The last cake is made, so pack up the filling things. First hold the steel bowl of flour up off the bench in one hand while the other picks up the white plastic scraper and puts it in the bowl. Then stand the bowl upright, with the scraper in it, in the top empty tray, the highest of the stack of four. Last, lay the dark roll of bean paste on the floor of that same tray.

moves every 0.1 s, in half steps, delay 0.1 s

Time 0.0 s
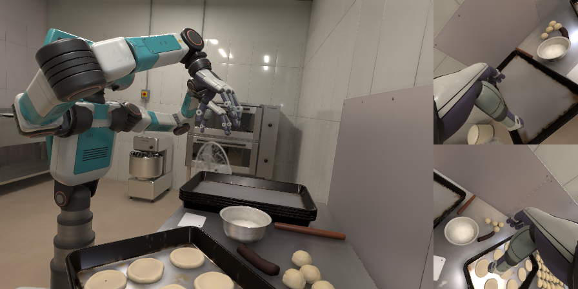C508 R502509432500600500594500466093t515490622i521603619m504605623r487605619l472601598e428489380 L501525533500600500406500534093t515510622i521397619m504395623r487394619l472398598e453526603

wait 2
Re498498499 Le493492505
R500502500e497494497 L500502500e485484508
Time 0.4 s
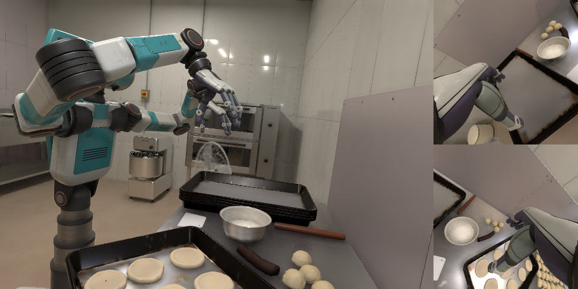C508 R502509432500600500594500466093t515490622i521603619m504605623r487605619l472601598e428489380 L501525533500600500406500534093t515510622i521397619m504395623r487394619l472398598e452526603

Re495490496 Le480476512
Re495486496 Le476470513
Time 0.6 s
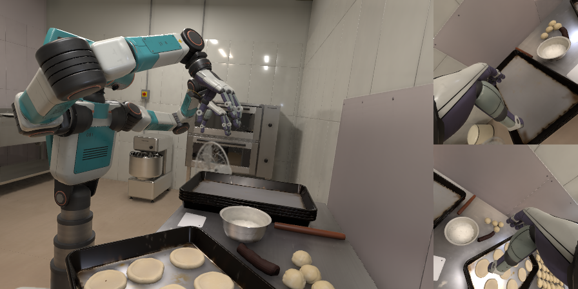C508 R502509432500600500594500466093t515490622i521603619m504605623r487605619l472601598e428488380 L501526533500600500406500534093t515510622i521397619m504395623r487394619l472398598e450523604

Re495484496 Le476466513
Re493480496 Le476464513
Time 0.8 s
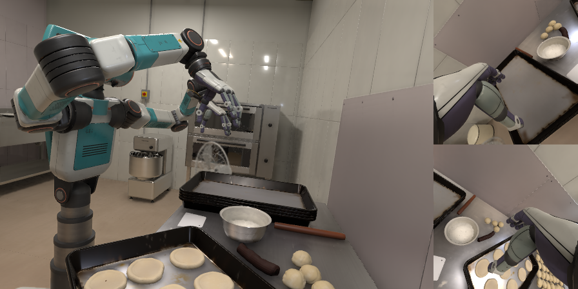C508 R502509432500600500594500466093t515490622i521603619m504605623r487605619l472601598e427486380 L501526533500600500406500534093t515510622i521397619m504395623r487394619l472398598e447519606

Re494482498 Le479472509
Re494480498 Le486482504
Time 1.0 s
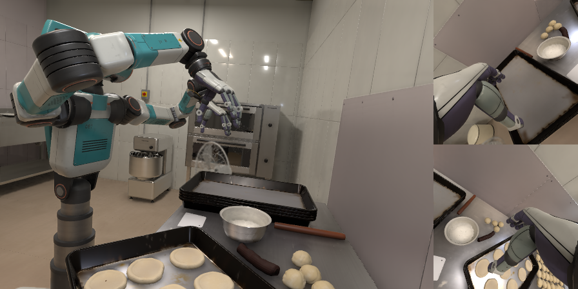C508 R502509432500600500594500466093t515490622i521603619m504605623r487605619l472601598e427484379 L501526533500600500406500534093t515510622i521397619m504395623r487394619l472398598e445516607

Re494480498 Le490492499
Re494480498 Le491496498
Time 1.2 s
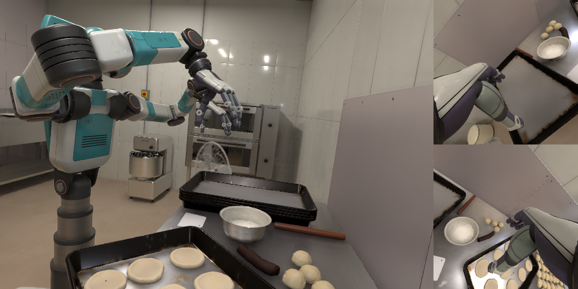C508 R502509432500600500594500466093t515490622i521603619m504605623r487605619l472601598e426481379 L501526533500600500406500534093t515510622i521397619m504395623r487394619l472398598e444515607

Re494480498 L500498500e491496498
R497498500e496484499 Le491498498
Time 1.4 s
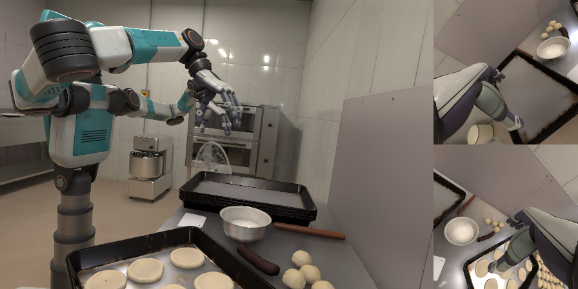C508 R502509432500600500594500466093t515490622i521603619m504605623r487605619l472601598e425479379 L501526533500600500406500534093t515510622i521397619m504395623r487394619l472398598e443514607

Re497488497 Le494496498
L497498500
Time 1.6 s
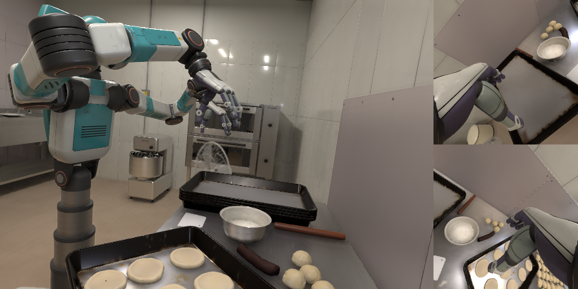C508 R502509432500600500594500466093t515490622i521603619m504605623r487605619l472601598e425478379 L501526533500600500406500534093t515510622i521397619m504395623r487394619l472398598e442514606

Re498494499 Le497498500
hold
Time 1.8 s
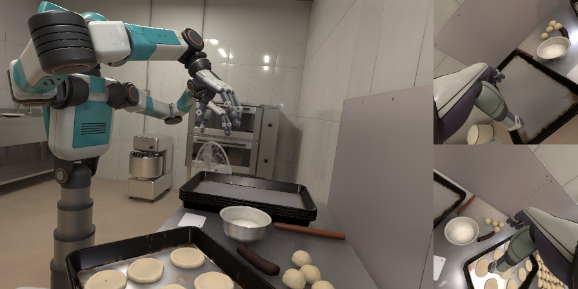C508 R502509432500600500594500466093t515490622i521603619m504605623r487605619l472601598e425477379 L501526533500600500406500534093t515510622i521397619m504395623r487394619l472398598e442514606

hold
hold
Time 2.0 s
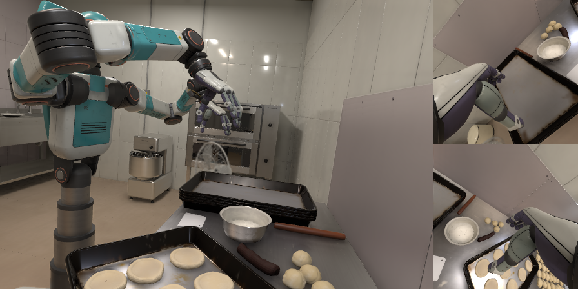C508 R502509432500600500594500466093t515490622i521603619m504605623r487605619l472601598e425477379 L501525533500600500406500534093t515510622i521397619m504395623r487394619l472398598e442514606

L500498500
hold
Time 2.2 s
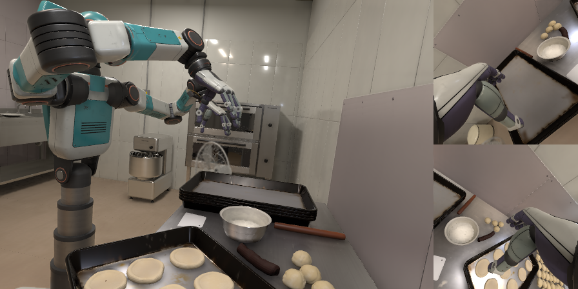C508 R502509432500600500594500466093t515490622i521603619m504605623r487605619l472601598e425477378 L501525533500600500406500534093t515510622i521397619m504395623r487394619l472398598e442514606

hold
Rr500499500
Ri501500500m501500500r500482503l500494503
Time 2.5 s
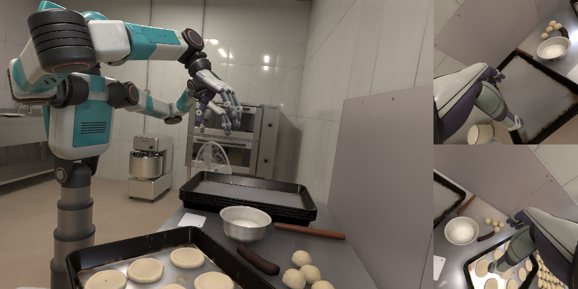C508 R502509432500600500594500466093t515490622i521603619m504605623r487605619l472601598e425477378 L501525533500600500406500534093t515510622i521397619m504395623r487394619l472398598e442514606

Ri502500500m502500500r501452496l501474507
Ri502500500r502438475l507445495
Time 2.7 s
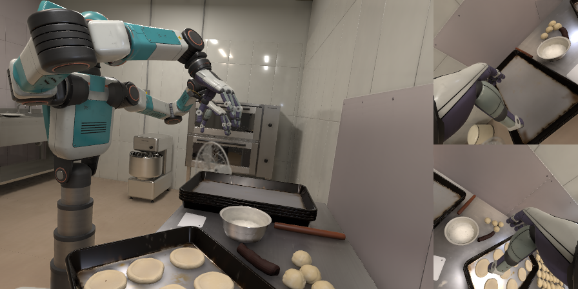C508 R502509432500600500594500466093t515490622i522603619m505605623r488584622l472593603e425477379 L501525533500600500406500534093t515510622i521397619m504395623r487394619l472398598e442514606

Rr503449462l509442475
Rr503473464l508460467
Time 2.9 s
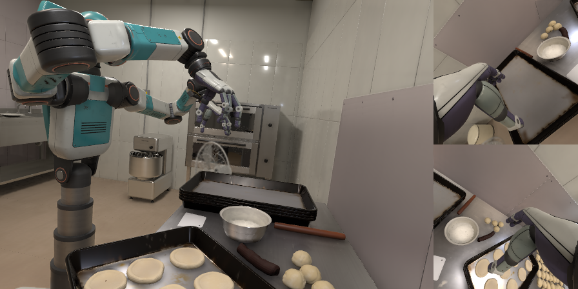C508 R502509432500600500594500466093t515490622i523603619m506605623r489541600l477549596e425477379 L501525533500600500406500534093t515510622i521397619m504395623r487394619l472398598e442514606

Rr501491483l503485477
Rr501498496l503496489
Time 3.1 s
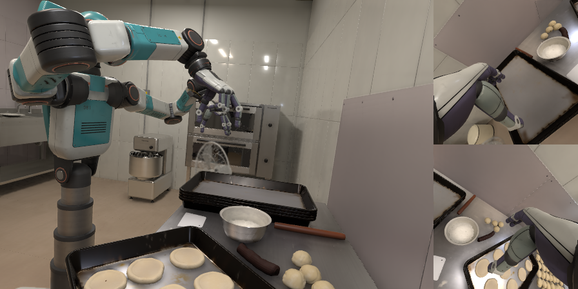C508 R502509432500600500594500466093t515490622i523603619m506605623r491533583l480534575e425477379 L501525533500600500406500534093t515510622i521397619m504395623r487394619l472398598e442514606

Rt500502500i500499501m500498500r500499495l502499496 Lt500498500i500501501m500502500r500502500l500501501
R497502500t500503500l501499497 L501502496t500495500i500504501m500505500r500505500l500503502
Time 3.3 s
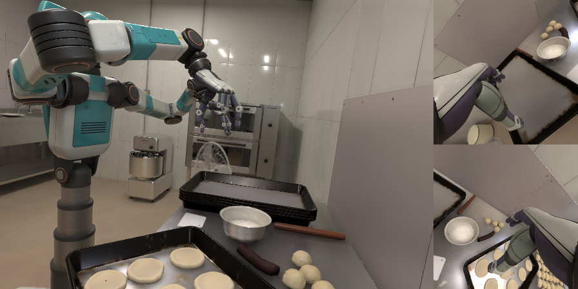C508 R502509432500600500594500466093t515491622i523603619m506605623r491532582l482533572e425477379 L501525533500600500406500534093t515509622i521397619m504395623r487395619l472399599e442514606

R496510502500498500500t500510502i500496502m500495501r500498495l501499497 L503506487498504499500t500492500i500508502m500508500r500508500l500506503
R490526502499494502500t500501500i500498501m500498500r500499498l500499500 L506518468495510496500t500490500i500509503m500510500r500510500l500507504
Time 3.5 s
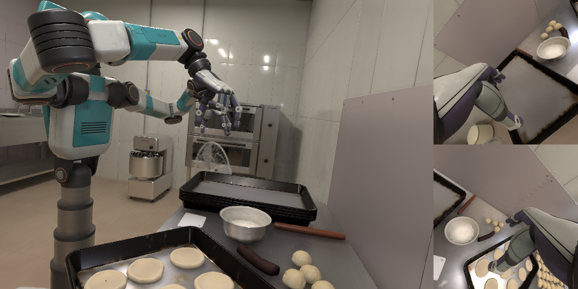C508 R501510432500600500594500466093t515494622i523602620m506603623r491532579l482532570e425477378 L501526531500600500406500535090t515505622i521401620m504400623r488400620l472402600e443514606

R485542503499490502500t500506501i500498501m500497501r500499498l501500500 L509530450494516492500t500489500m500511500r500511500l501508504
R479556503499486502500t500497499i500501500m500501500r500501500l500501501 L513538435492520491500t500489500i500506502m500511500r500511500l501507503
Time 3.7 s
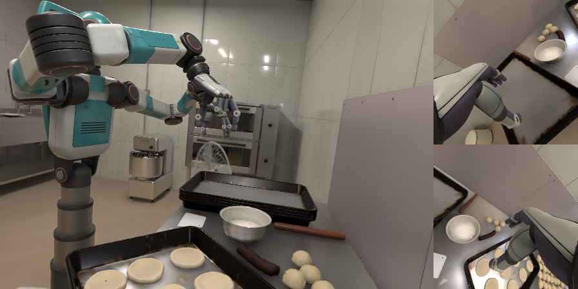C508 R500514433499600499595500469090t515496623i523600620m506601623r491531578l482532570e424480377 L502529526503600498409503541077t515498622i521406622m504407623r488406620l472407603e444516605

R476564503497484503500t500497499 L514542425491522489500t500489500i500507501m500511500r500511500l501507503
R478566505497484503500e487530484 L516544422491522489500t500491500i500509501m500511500r500511500l500508503
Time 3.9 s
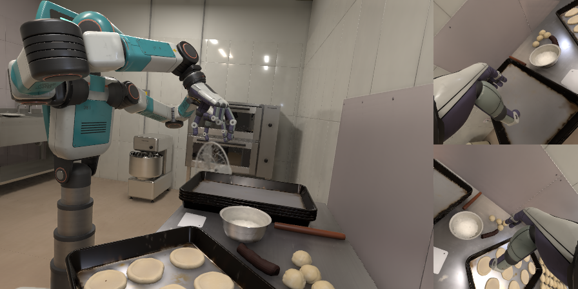C508 R497521433498600498597501475091t515495622i523601620m506602624r491532579l482532570e423484375 L504534518506600494413508548065t515492622i521410623m504414623r488414620l472411604e447522601

R476568506497486503500r500500499l500500501e489524488 L516546422491522489500t500494500i500510501m500511500r500511500l500509503
R474568506497486503500 L513546422491524489500t500495500i500511500m500505500r500504500l500506501
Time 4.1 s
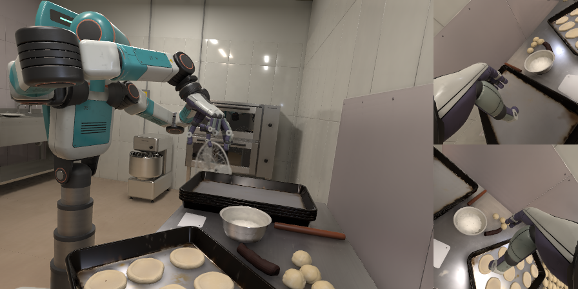C508 R495529433497600497598502481093t515493622i523601620m506602623r491532579l482533570e421486373 L506539509509599490417513555054t515487622i521416623m504421623r488420620l472417606e450529596

R474566506497484503500 L513546422491524489500t500495500i500509500m500504500r500504500l500505501
R475566505497484503500 L515546424489524488500i500501500m500501500l500504501
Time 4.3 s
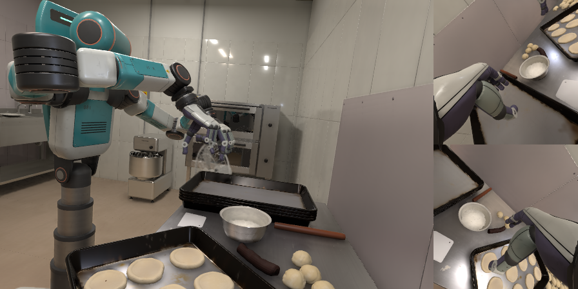C508 R492536434497600496599503487093t515493622i523601620m506602623r491532578l482532570e420490372 L507544501512598486423518562046t515484622i521423623m504423623r488422620l472420607e451535591

R476568503497484503500 L516548422489524488500t500495499i499500500m500504499
R475568505497486503500 L516550422491522489500t500504500i500502500m500501500l500499500
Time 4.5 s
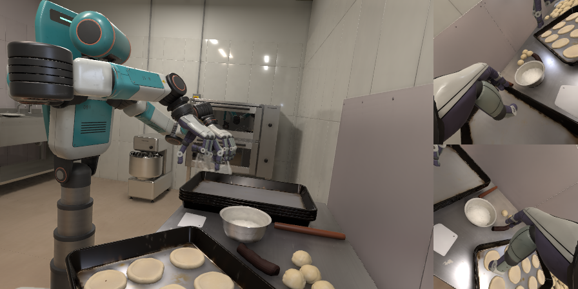C508 R489544435496600494600504493093t515493622i523601620m506602623r491532578l482532571e419494371 L510550492514597481430523568043t515481622i521422623m504424623r488424620l472423607e452541586

R475566505497486503500 L516554422491522489500t500501500l501500500
R476566503497484503500e488528492 L516562422491524489500t500499500i500503500l500501500
